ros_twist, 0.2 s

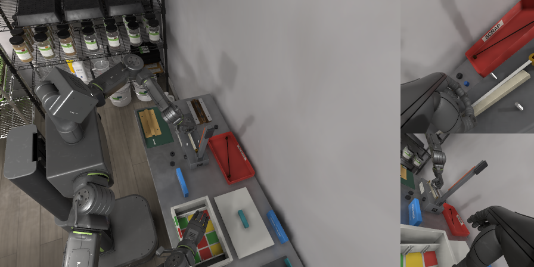R 365 -340 1041, 31 33 -89, 61 65 45, 81, tips 13 -11 103, 18 89 104, 3 89 105, -11 90 102, -24 88 86. L 520 152 929, 0 2 -100, -100 -7 0, 0, tips 16 -32 90, 17 -43 92, 6 -37 56, -8 -35 51, -18 -34 46. Base. Camera 232 -575 1978, 26 54 -80, 93 -35 7

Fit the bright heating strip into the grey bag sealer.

right_twist: {linear: {x: 0.000, y: 0.000, z: 0.000}, angular: {x: 0.00, y: 0.00, z: 0.00}}
right_gripper: {position: 0.081}
right_thumb: {thumb_x: 0.000, thumb_y: 0.000, thumb_z: 0.000}
right_index: {index_x: 0.000, index_y: 0.000, index_z: 0.000}
right_middle: {middle_x: 0.000, middle_y: 0.000, middle_z: 0.000}
right_ring: {ring_x: 0.000, ring_y: 0.000, ring_z: 0.000}
right_little: {little_x: 0.000, little_y: 0.000, little_z: 0.000}
left_twist: {linear: {x: 0.002, y: 0.005, z: -0.028}, angular: {x: 0.00, y: 0.00, z: 0.00}}
left_gripper: {position: 0.000}
left_thumb: {thumb_x: 0.000, thumb_y: 0.000, thumb_z: 0.000}
left_index: {index_x: 0.000, index_y: 0.000, index_z: 0.000}
left_middle: {middle_x: 0.000, middle_y: 0.000, middle_z: 0.000}
left_ring: {ring_x: 0.000, ring_y: 0.000, ring_z: 0.000}
left_little: {little_x: 0.000, little_y: 0.000, little_z: 0.000}
cmd_vel: {linear: {x: 0.000, y: 0.000}, angular: {z: 0.00}}
